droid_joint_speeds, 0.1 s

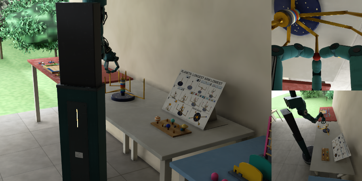R joints -22 36 68 -40 -97 -103, 568 121 191, 0 0 -100, -46 89 0, 14, tips 0 -15 136, 13 7 136, -13 8 136. Torso joints 772. Base. Camera -1693 -825 769, 91 30 -28, 32 -95 0

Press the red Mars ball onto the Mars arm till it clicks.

[0.00, -0.01, 0.01, 0.00, -0.01, 0.00, 0.88, 0.000, 0.000, 0.000, 0.010, 0.008, 0.002, -0.012, 0.009, 0.003, 0.000, 0.000, 0.000, 0.00]
